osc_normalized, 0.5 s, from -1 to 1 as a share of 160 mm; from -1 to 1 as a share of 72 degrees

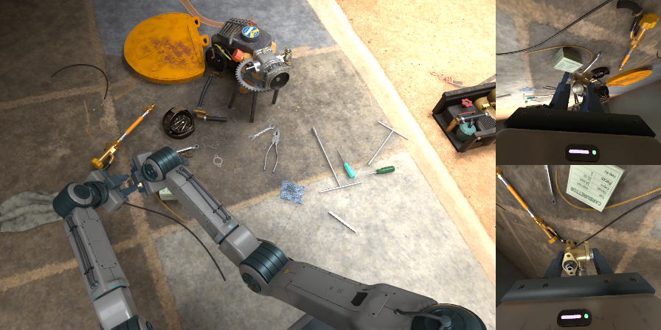R 842 -50 152, 48 24 -84, -88 16 -46, 53. L 830 -17 183, 26 -68 -68, 96 11 26, 30. Camera 228 87 1167, 39 -36 -85, -61 -79 6

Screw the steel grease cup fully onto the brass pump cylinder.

[0.000, 0.000, 0.000, 0.000, 0.000, 0.000, 0.21, 0.004, -0.001, 0.004, -0.106, 0.265, 0.262, 0.46]
